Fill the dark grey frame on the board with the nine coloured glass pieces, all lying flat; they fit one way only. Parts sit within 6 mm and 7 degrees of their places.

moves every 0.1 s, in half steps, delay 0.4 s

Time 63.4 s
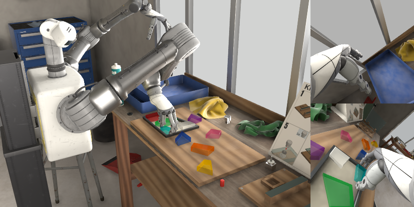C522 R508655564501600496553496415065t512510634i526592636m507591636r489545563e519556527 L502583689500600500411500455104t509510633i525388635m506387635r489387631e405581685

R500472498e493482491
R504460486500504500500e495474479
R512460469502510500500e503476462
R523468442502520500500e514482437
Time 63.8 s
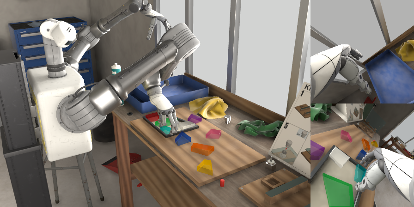C522 R508655564501600496553496415068t512509634i526593636m507593636r489544570e519556527 L502583689500600500411500455104t509510633i525388635m506387635r489387631e405581685

R537476416502530500500e523488414
R548486391502540498500e528494391
R554494374502546498500e526502372
R557498366502548500500e520508361
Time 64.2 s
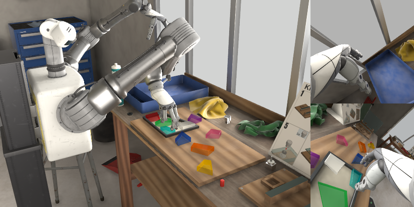C522 R509648560501600496548496413068t512509634i526593636m507593636r489544571e519551522 L502583689500600500411500455104t509510633i525388635m506387635r489387631e405581685

R560500364502550500500e510512358
R560502362502550500500e500516361
R560504362502550500500e491522364
R554506374500544500500e485524381
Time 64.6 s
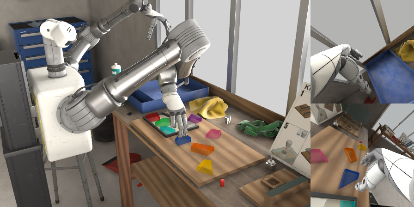C522 R520646538501600499521498402068t512509634i526593636m507593636r489544571e524549499 L502583689500600500411500455104t509510633i525388635m506387635r489387631e405581685

R548508391500538500500e484526405
R537510418500530500500e486522436
R523512446500520500500
R512510471498510500500
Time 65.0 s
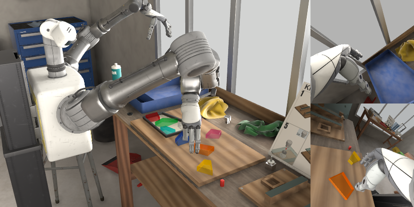C522 R532646510500600501486501401068t512509634i526593636m507593636r489544571e524552468 L502583689500600500411500455104t509510633i525388635m506387635r489387631e405581685

hold
hold
hold
hold
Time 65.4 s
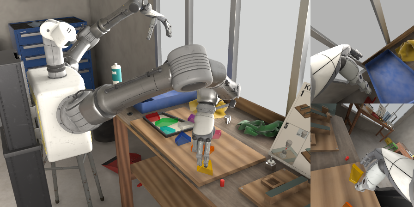C522 R539649495499600502468502405068t512509634i526593636m507593636r489544571e520556452 L502583689500600500411500455104t509510633i525388635m506387635r489387631e405582685

R498498498
R498498500
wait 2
R498500500t500499500i500501500m500501500
R500512500t500498500e511516505
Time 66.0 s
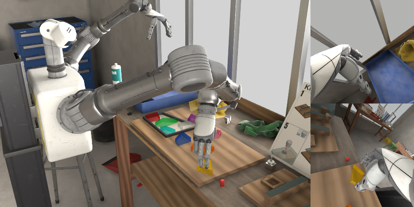C522 R539649494499600501467501406068t512509634i526593636m507593636r489544571e520556452 L502583689500600500411500455104t509510633i525388635m506387635r489387631e405581685

R500524500e516528500
R500530498i500501500m500501500e516528502
R500526498
R498516500
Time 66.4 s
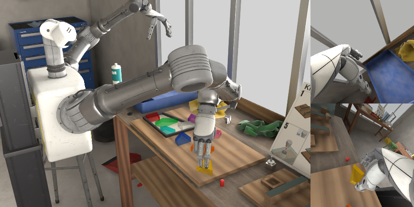C522 R539649495499600501467501406069t512509634i526594636m507594636r489544571e520556452 L502583689500600500411500455104t509510633i525388635m506387635r489387631e405581685

R498508500
R498504500
hold
hold
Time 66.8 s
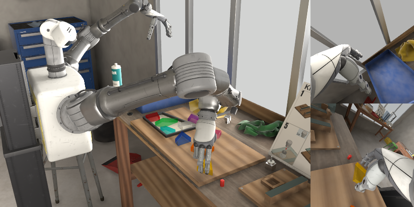C522 R540655495499600501467501406071t511507634i526595636m507595636r489544571e523561452 L502583689500600500411500455104t509510633i525388635m506387635r489387631e405581685

hold
Rt500502500i500498500m500496500
Rt501504500i500496500m500495500
Rm500495500
Rt501503500i500496500m500495500
Rt501503500i500496500m500495500
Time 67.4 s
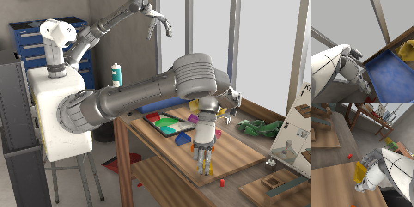C522 R540656495499600501467501406071t511507634i526595636m507595636r489544571e523562452 L502583689500600500411500455104t509510633i525388635m506387635r489387631e405581685

Rt501504500i500496500m500495500
Ri500495500m500495500
Rt501504500i500495500m500495500
Rt501504500i500500499m500494500
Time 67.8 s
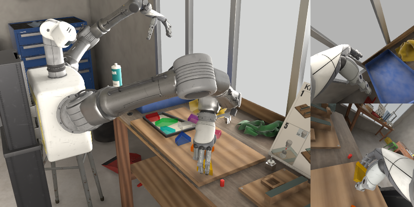C522 R540656495499600501467501406062t512511634i526590636m507588636r489544571e523562452 L502583689500600500411500455104t509510633i525388635m506387635r489387631e405581685

Rt500500499i500499500m500499500
Rt500508499i499496499m500497498r500500499
Rt501516498i499491499m500493497r500500497
Rt501522497i499489499m500490497
Rt501521497r500500497
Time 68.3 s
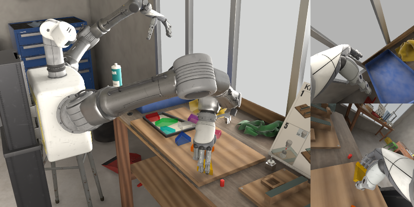C522 R540656495499600501467501406054t513514634i526586635m507582636r489544571e523562452 L502583689500600500411500455104t509510633i525388635m506387635r489387631e405581685

Rt501521497i499489499m500490498r500500497
Rt501521497r500500497
Rt501521497r500500497
Rt501521497r500501497
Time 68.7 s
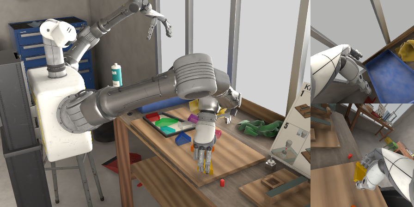C522 R540656495499600501467501406051t513516634i526585635m507582635r489544568e523562452 L502583689500600500411500455104t509510633i525388635m506387635r489387631e405581685

Rt501521497r500501497
Rt501521497r500501497
Rt501521497
Rt501521497r500501498
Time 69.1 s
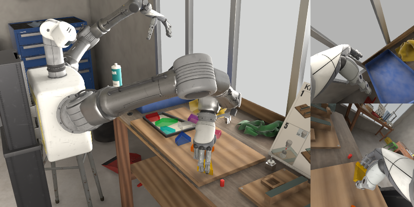C522 R540656495499600501467501406051t513516634i526584635m507581635r489544565e523562452 L502583689500600500411500455104t509510633i525388635m506387635r489387631e405581685

Rt501521497
R498492500t501521497r500502499
R498484498t501521497
R498472498t501521497
R498462500t501521497
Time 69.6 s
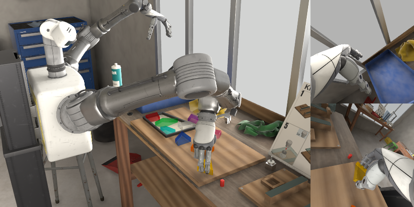C522 R540656495499600501467501406051t513516634i526585635m507581635r489545561e523562452 L502583689500600500411500455104t509510633i525388635m506387635r489387631e405581685

R495458509500498500500t501521497
R491462525500494500500t501521497
R482470548500488500500t501521497
R474478575500484500500t501521497e517480569
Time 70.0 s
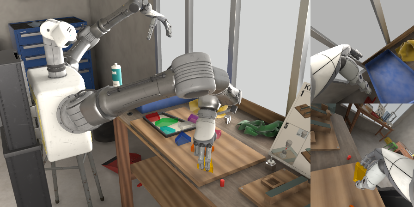C522 R540652495499600501467501406051t513516634i526585635m507581635r489547560e522561451 L502583689500600500411500455104t509510633i525388635m506387635r489387631e405581685

R465484600500478500500t501521497e522476598
R459490618500474500500t501521497
R456496627500472500500t501521497
R455498629500472500500t501521497
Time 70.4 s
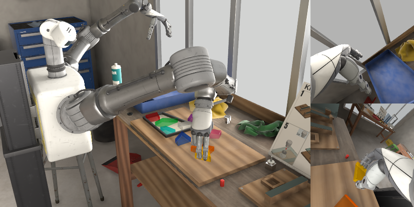C522 R537645502499600502473501404051t513516634i526585635m507581635r489547560e522558454 L502583689500600500411500455104t509510633i525388635m506387635r489387631e405581685

R456498627502472500500t501521497e505500632
R454498627502472500500t501521497e496500630
R454498627502472500500t501521497e488504629
R456498627502472500500t501521497e482510627
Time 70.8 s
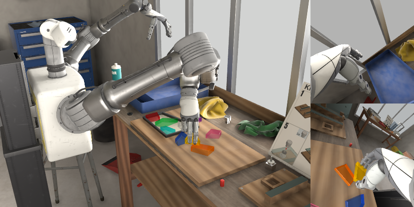C522 R529644527499600500491500400051t513516634i526585635m507581635r489547560e526554476 L502583689500600500411500455104t509510633i525388635m506387635r489387631e405581685

R458498628502472502500t501521497e474512622
R458498628504472501500t501521497e467516619
R456498627504472501500t501521497i500490499e459520616
R456502627504472501500t501521497e451524613
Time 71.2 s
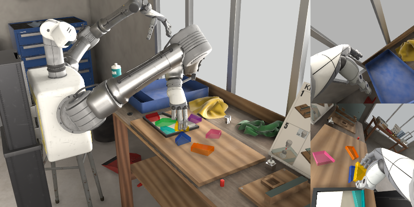C522 R520644554499600500511500401051t513516634i526585635m507581635r489547560e525553504 L502583689500600500411500455104t509510633i525388635m506387635r489387631e405581685

R459506620502472500500t500521497
R465512602502476500500t500521496
R474516577504482499500t501521496
R484518548504488499500t501521496
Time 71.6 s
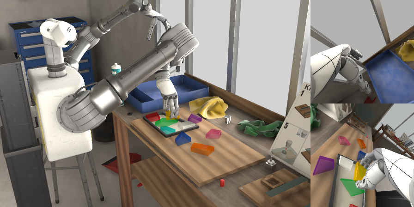C522 R511644581498600499531500405051t513516634i526585636m507582635r489547560e518556529 L502583689500600500411500455104t509510633i525388635m506387635r489387631e405581685

R493514525t501521496
Rt501521497
R500500500t501521497
R500498498502498500500t501521497
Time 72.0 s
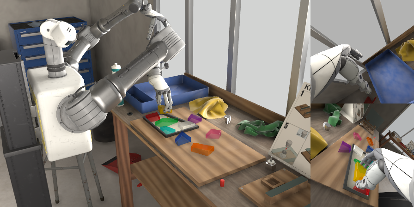C522 R504647601498600499545500411051t513516634i527585636m507582635r489547560e508562547 L502584689500600500411500455104t509510633i525388635m506387635r489387631e405581685

Rt501521496
Rt501521496
R499500496t501521497
R501504496t501520497
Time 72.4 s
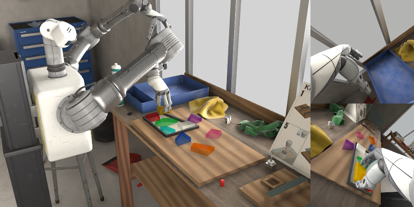C522 R503649603498600500546501411051t513516634i527585636m507582635r489547560e507564550 L502583689500600500411500455104t509510633i525388635m506387635r489387631e405581685

R501508496t501520497
R501510496t501521497
R501510496t501521497
R498508498t501521497
R498508498t501521497
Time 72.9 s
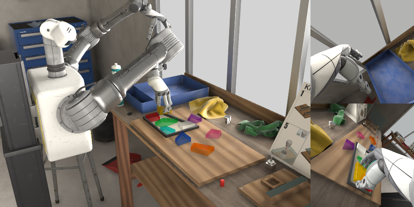C522 R503650603498600500547501412051t513516634i527585636m507582635r489547560e507564550 L502583689500600500411500455104t509510633i525388635m506387635r489387631e405581685

R498510498t501521497
R501510496t501521496
R501510496t501521496
R498508498t501521497
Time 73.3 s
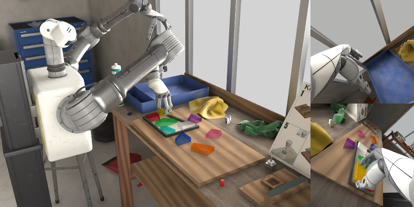C522 R503652603498600500547501412051t513516634i527585636m507582635r489547560e508566551 L502583689500600500411500455104t509510633i525388635m506387635r489387631e405581685

R498504498t501521497
Rt501521497
Rt501521497m499490498
Rt501521497
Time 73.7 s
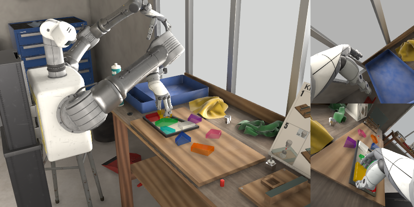C522 R504655603498600500547501412051t513516634i527585636m507582635r489547560e508567551 L502583689500600500411500455104t509510633i525388635m506387635r489387631e405581685

Rt502521496
Rt502521496
Rt502521496
R501498496t502521496i498489498
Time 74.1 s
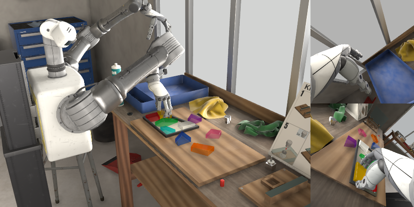C522 R503655603498600500547501412051t513516634i527585636m507582635r489547560e508568551 L502583689500600500411500455104t509510633i525388635m506387635r489387631e405581685

Rt502521497
Rt502521497
Rt502521497
Rt502521497
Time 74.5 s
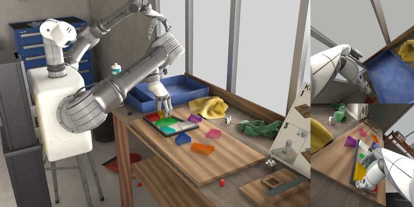C522 R503655603498600500547501412051t513516634i527585636m507582636r489547560e508568551 L502583689500600500411500455104t509510633i525388635m506387635r489387631e405581685

Rt501511499i500495500m500495499
Rt500501500i500500501m500499500
Rt500499500i500501500m500501500
hold
Rt500499500i500501500m500501500
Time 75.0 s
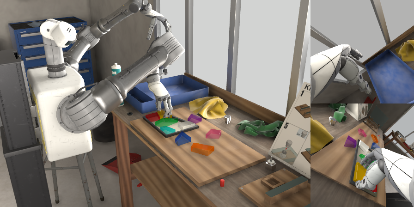C522 R504655603498600500547501412051t513516634i526584635m507581636r489547560e508568551 L502583689500600500411500455104t509510633i525388635m506387635r489387631e405581685

Ri500501500m500501500
Rt499496500i500505500m500505500
Rt499494500i500507500m500510500r500498505
Rt499495500i500505500
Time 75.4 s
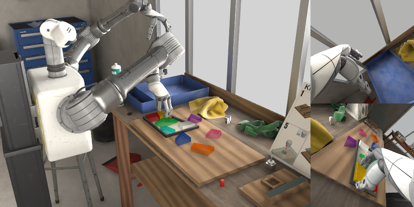C522 R504655603498600500547501412055t512513634i526586636m507583636r489547560e508568551 L502583689500600500411500455104t509510633i525388635m506387635r489387631e405581685

Rt500499500r500499506
Rr500499506
R499500496m500502499r500499505
R499490496r500498504
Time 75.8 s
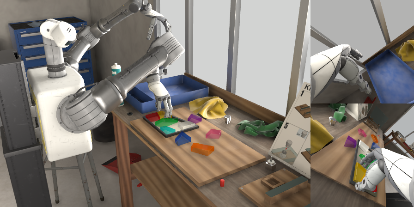C522 R504655603498600500547501412066t512509634i526592636m507590636r489546563e508568551 L502583689500600500411500455104t509510633i525388635m506387635r489387631e405581685

R499474496r500499502
R499464494500508500500
R500464486500518500500m500499500
R501470476498534500500
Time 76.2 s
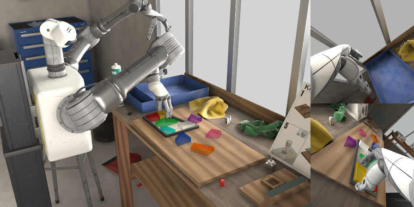C522 R503655602498600500547501412067t512509634i526592636m507592635r489544570e508568551 L502583689500600500411500455104t509510633i525388635m506387635r489387631e405581685

R501478462496552499500
R500490450496568501500e528508473
R501498442494580501500
R501502442494580501500
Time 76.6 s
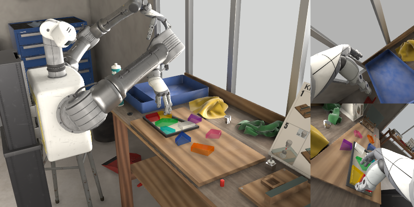C522 R504649601498600501539501408068t512509634i526592636m507593635r489543571e508565549 L502583689500600500411500455104t509510633i525388635m506387635r489387631e405581685

R503504448494570499500
R501506460496554499500
R500508472496538501500
R498506484498520502500
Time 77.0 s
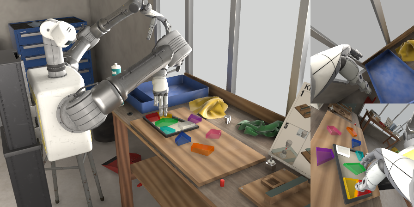C522 R504647591498600498489498401067t512509634i526592636m507593635r489543571e514565543 L502583689500600500411500455104t509510633i525388635m506387635r489387631e405581685

R499502492500508500500
R499498496500502500500
hold
hold
